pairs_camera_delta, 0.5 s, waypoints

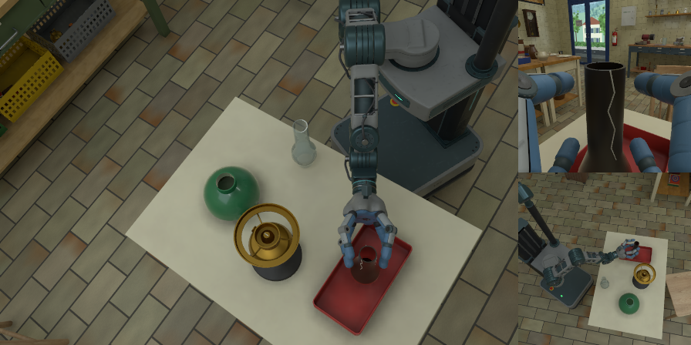R 256 201 1162, -5 91 -41, -59 30 75, 94, tips 0 -56 157, 55 0 157, 0 56 157, -56 0 157. Camera 2143, -15 -41 -90

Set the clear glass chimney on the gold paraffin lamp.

position x=-1 y=-28 z=-11 grip=+3 thumb thumb_x=+0 thumb_y=-2 thumb_z=+0 index index_x=+3 index_y=+0 index_z=+0 middle middle_x=+0 middle_y=+2 middle_z=+0 ring ring_x=-3 ring_y=+0 ring_z=+0
